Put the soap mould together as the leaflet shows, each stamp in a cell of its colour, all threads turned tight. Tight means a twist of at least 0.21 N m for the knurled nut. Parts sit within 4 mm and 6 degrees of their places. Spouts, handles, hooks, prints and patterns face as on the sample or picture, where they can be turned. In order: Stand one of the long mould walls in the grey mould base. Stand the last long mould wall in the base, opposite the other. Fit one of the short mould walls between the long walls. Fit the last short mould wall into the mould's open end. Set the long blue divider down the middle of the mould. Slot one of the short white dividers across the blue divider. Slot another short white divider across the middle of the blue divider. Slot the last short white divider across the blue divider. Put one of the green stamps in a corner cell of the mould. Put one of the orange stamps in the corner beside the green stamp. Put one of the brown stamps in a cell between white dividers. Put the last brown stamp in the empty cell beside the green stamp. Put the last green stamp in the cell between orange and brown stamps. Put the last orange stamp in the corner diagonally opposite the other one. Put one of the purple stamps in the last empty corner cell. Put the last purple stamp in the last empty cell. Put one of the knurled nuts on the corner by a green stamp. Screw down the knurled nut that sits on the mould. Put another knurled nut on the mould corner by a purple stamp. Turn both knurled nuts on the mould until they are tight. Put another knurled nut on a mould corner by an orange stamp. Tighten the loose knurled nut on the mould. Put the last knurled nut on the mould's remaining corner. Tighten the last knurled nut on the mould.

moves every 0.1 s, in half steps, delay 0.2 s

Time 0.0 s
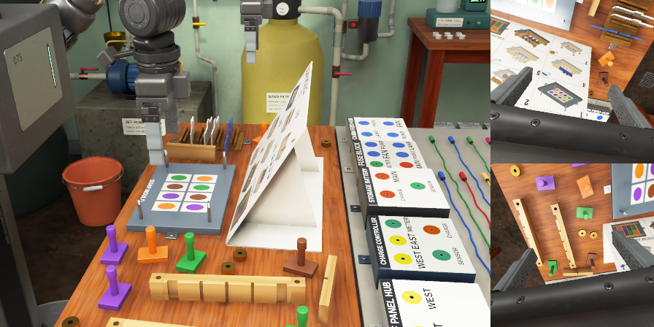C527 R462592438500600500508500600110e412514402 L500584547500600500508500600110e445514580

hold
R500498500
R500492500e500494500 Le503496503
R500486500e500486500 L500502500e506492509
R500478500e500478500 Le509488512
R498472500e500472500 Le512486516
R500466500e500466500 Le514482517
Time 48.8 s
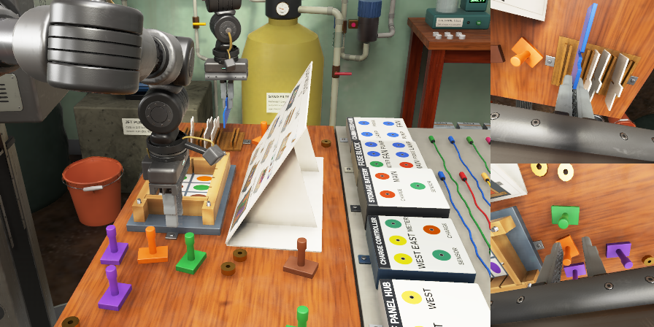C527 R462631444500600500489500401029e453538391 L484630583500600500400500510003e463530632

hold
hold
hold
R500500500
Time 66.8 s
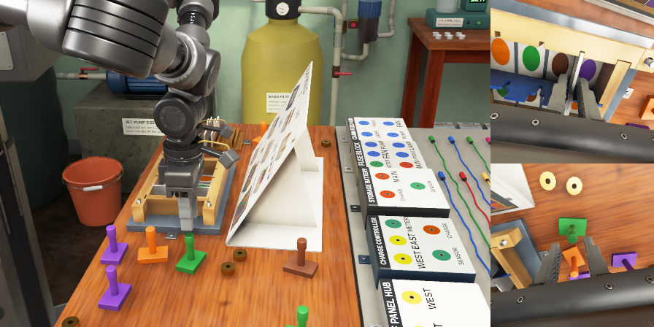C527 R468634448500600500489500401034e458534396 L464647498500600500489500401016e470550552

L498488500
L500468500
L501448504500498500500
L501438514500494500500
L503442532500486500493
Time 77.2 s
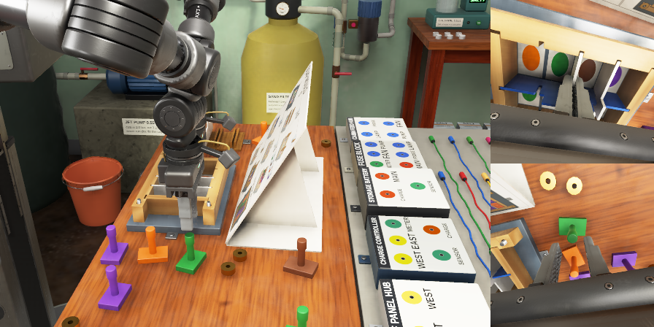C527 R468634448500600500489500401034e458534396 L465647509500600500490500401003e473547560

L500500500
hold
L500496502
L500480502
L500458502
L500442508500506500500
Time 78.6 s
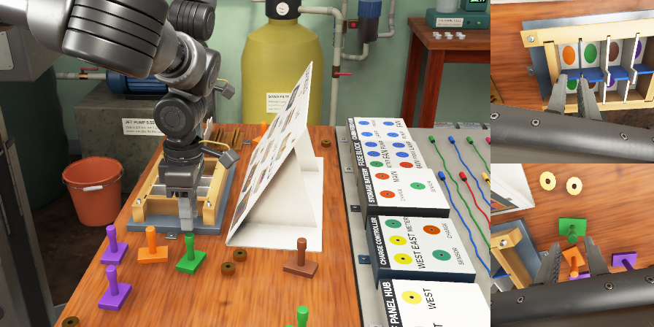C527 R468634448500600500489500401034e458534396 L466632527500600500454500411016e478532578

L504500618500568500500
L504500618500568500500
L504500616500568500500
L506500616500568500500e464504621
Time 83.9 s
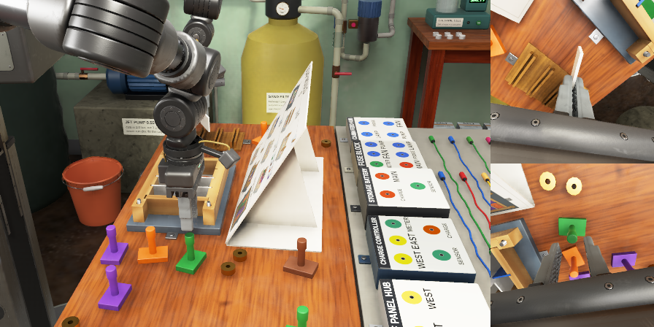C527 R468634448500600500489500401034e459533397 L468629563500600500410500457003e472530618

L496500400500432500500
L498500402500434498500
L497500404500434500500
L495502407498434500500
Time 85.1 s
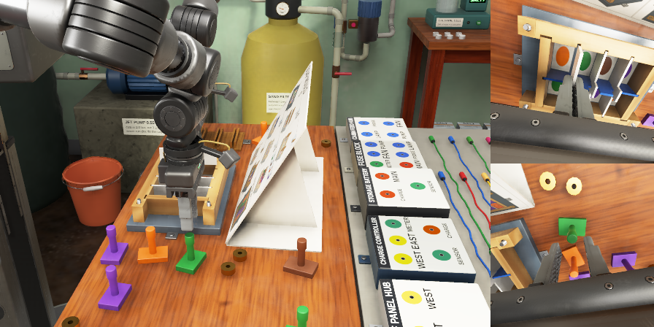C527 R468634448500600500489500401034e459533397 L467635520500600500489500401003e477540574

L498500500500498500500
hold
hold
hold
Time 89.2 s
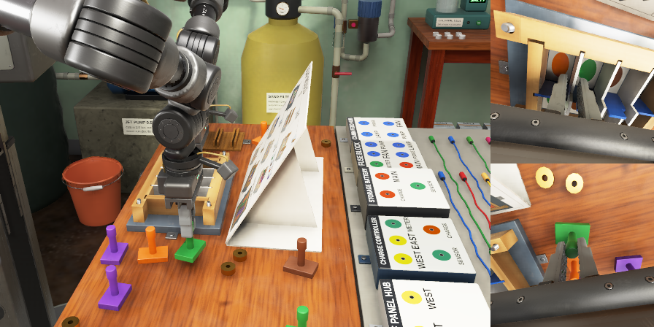C527 R468638448500600500489500401017e458538397 L466647520500600500489500401016e475549572

R491448549500524500500e529462538 L509446514e505478505
R488466573500534500500e547474563 L519446529500502500500e511452532
R484484594498542502500 L535458554
R483492606500548502500 L549472573498504500500
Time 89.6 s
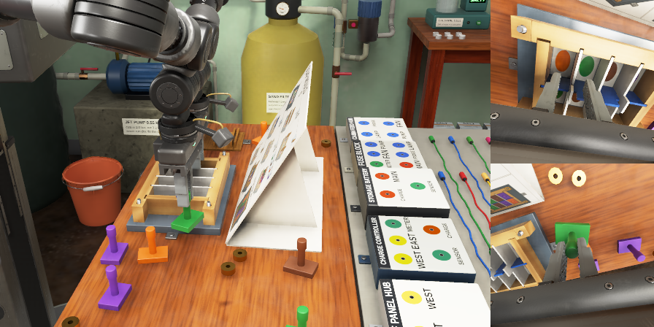C527 R466625454501600500478501402017e460529399 L467640521500600501489501401034e476545574

R481498613500552500500 L557490590
R480500611500552500500 L562496595500504500500
R481500613500554500500e542508622 L565500598
R481500613502554500500e530498624 L567500598500504500500
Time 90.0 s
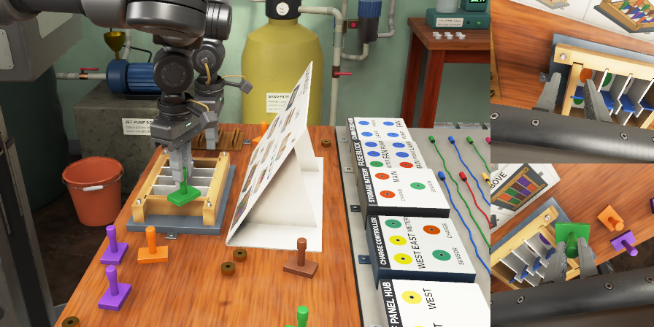C527 R463624474500600500449500414017e471528418 L477635535500600500487500401034e478538587

R481500613502554500500e523482630 L568500599500504500500
R480500611500554500500e515486628 L568500599500504500500
R480498611500554500500e506496624 L566500600500504500500
R480500611502552500500e499510611 L565502598500504500500
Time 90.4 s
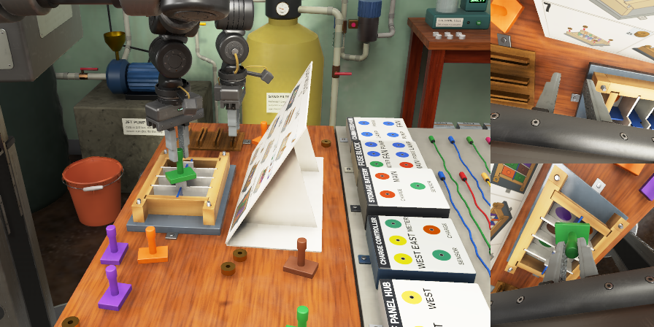C527 R459624496500600500422500438017e478528442 L490635554500600500484500401034e476536604

R482500602502550500500e494508600 L562500593
R484504592500546502500 L558502585500504500500
R488506573500536500500 L547506569
R490510554502524500500 L534510552
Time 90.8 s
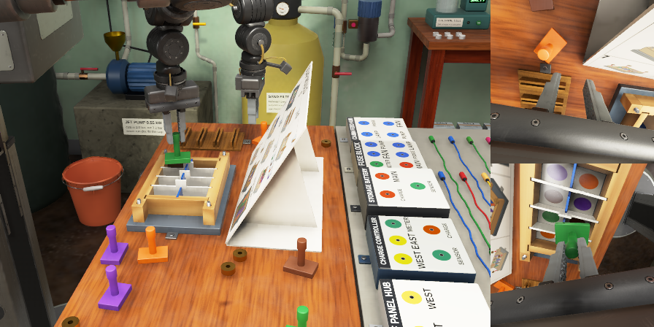C527 R455624517500600500405500468017e478529465 L502635574500600499482499402034e473534615

R494506528502512500500 L518508527
L509502510502500498500
R500500498500502500500
L500498498
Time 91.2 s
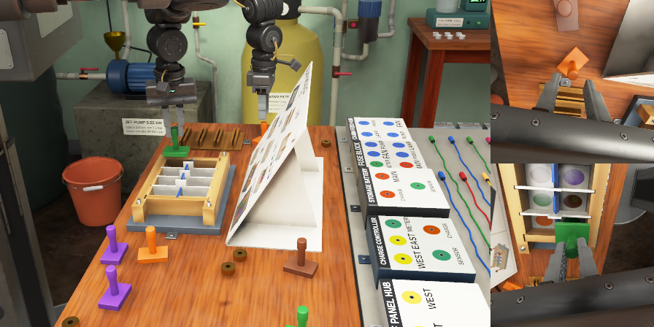C527 R454626527500600500401500483017e476531476 L508637583499600499481499402034e471534619

hold
hold
R500506500498500500490 L500516500
R498514500 L500530498
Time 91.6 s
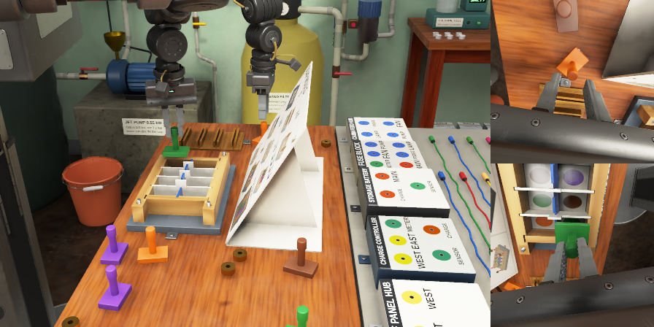C527 R453626527500600500401500484017e476531476 L508636583500600500481500402034e471534619

R498518500 L500542498
R500520500 L500540500
R500524500 L500532500
R500532500 L498524500500500500466
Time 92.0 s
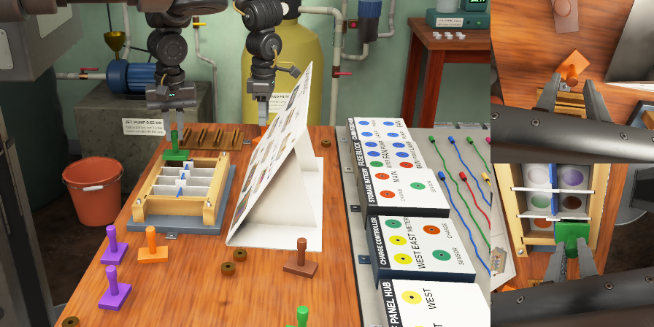C527 R453628527500600499401500484016e476533477 L508642582500600500481500402034e472537618

R498538500 L500512498
R500542500500500498500
R500540500
R500536498 L500500500
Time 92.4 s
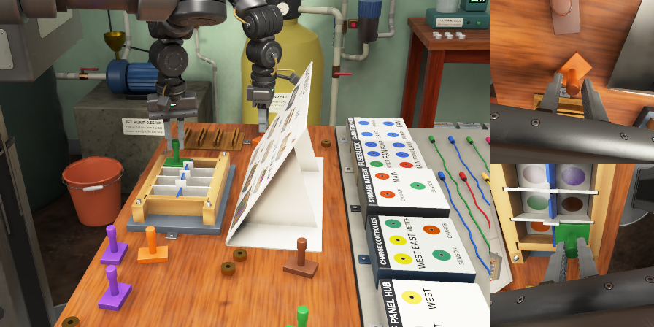C527 R453635527500600499401500484016e475538478 L508646582500600500481500402022e472541616

R500528498
R500520500
R500510500
hold
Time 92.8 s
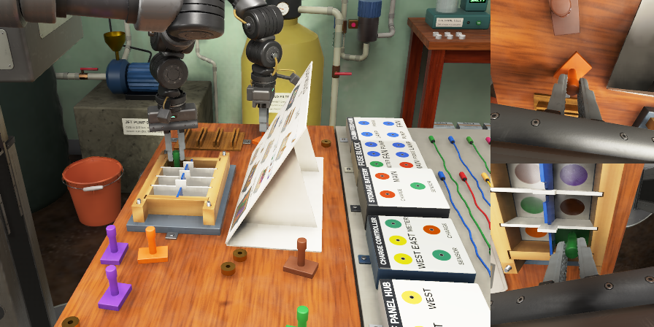C527 R453641527500600499401500484016e474544478 L509646582500600500481500402016e472541616

hold
R500502500500500500511 L498478500500500500506
R500500500 L500454500
L502426500e499444515
R500496498 L498416498
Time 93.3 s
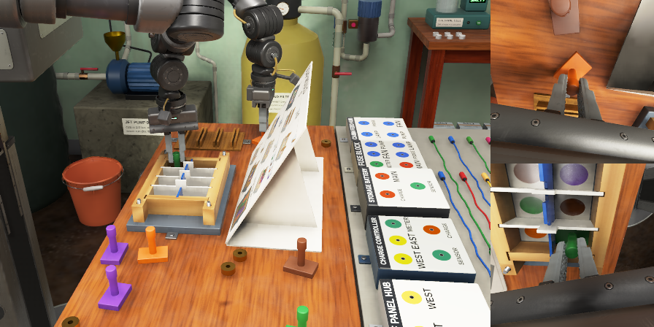C527 R453642527500600499401500484016e474544478 L508646582500600500481500402016e472541617

R500478498 L492412492500498500500
R501460496500500500507 L481422482500494502500
R507446484e510452481 L463440463500486502500
R515446468502502502500e513450460 L446460444500480502500
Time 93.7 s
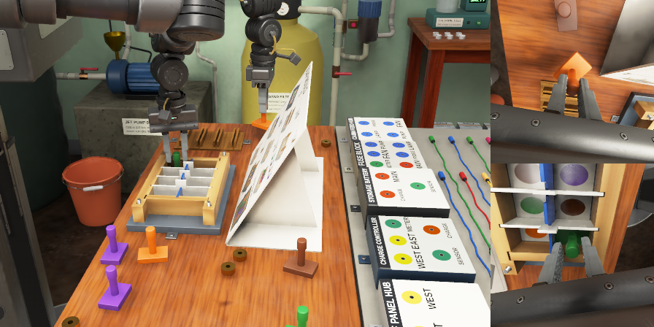C527 R453641527500600499401500484027e475544478 L508631582500600500481500402017e471530620

R526460443504502501500 L430482428500476500500
R535476420504504501500 L421492415500472500500
R543488402504506501500 L416500408500470500500
R548496395506506501500 L421500403500468502500e521508438
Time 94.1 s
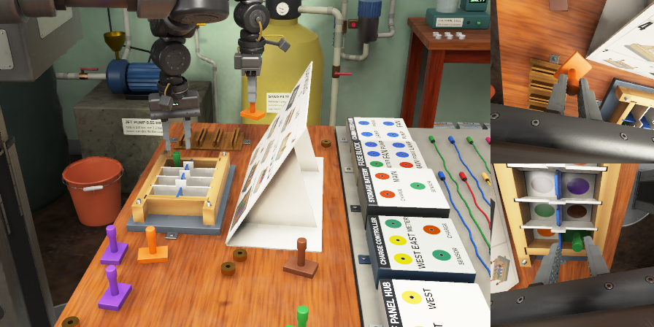C527 R456631521500600500401500485034e477535471 L499621573500600500493500400017e471525619

R549500392506506501500 L428500401500468502500
R549500392506506501500 L435500396500468502500
R549500392506506501500e477490370 L442500390498468500500e517496394
R547500393506506501500e468490376 L451502390500470500500e513492386
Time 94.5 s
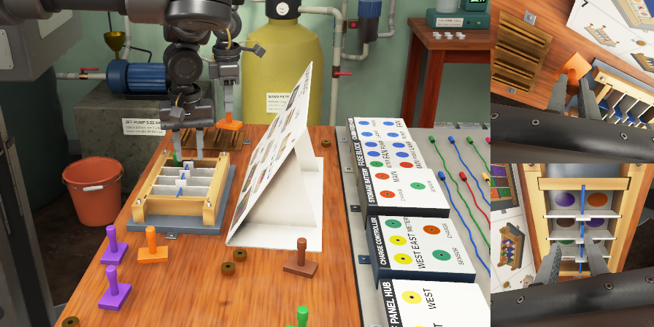C527 R465630502500600504401500488034e478533446 L483621554500600500514500401017e475527608

R549500392506506501500e461490384 L457506403500474500500e508496400
R549500392506506501500e457492391 L465512418500478500500
R549500392506506501500 L477518444498484500500
R550498394506506499500 L488520466498490500500
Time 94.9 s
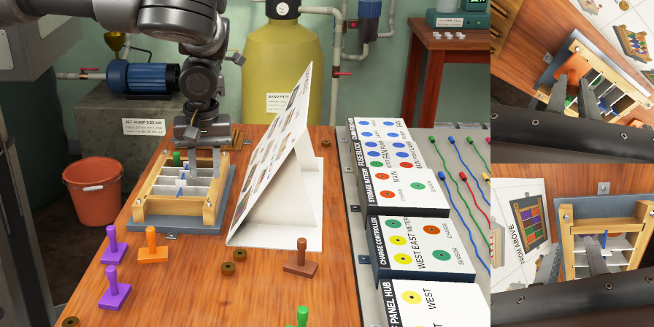C527 R475630481499600509400500492034e472531421 L473622533500600500533501406017e478527587

R554498402506506499500 L495516487
R561500406506506499500 L497508497500498500500
R573500422506506501500
R586500437506506501500e497494495
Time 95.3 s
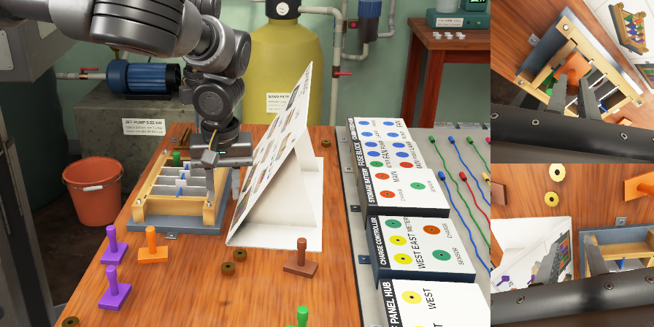C527 R485630460500599513400500496034e463530402 L470626525500600500541500409017e478530579

R601500457506506501500
R608500469504506499500
R598510480504504499500
R580520484504504499500
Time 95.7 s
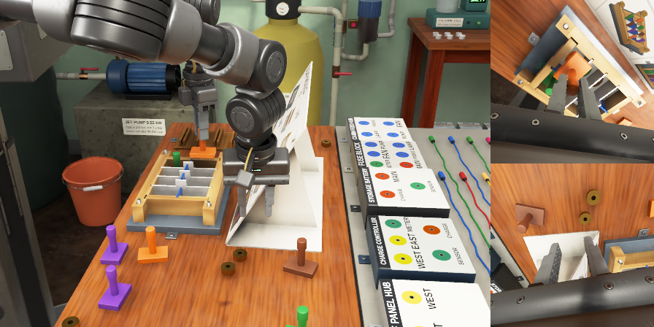C527 R501630447500598518400500500034e461530400 L470626525500600500541500409017e478531579

R553532488
R531534493502502498500
R512526499
R504510501
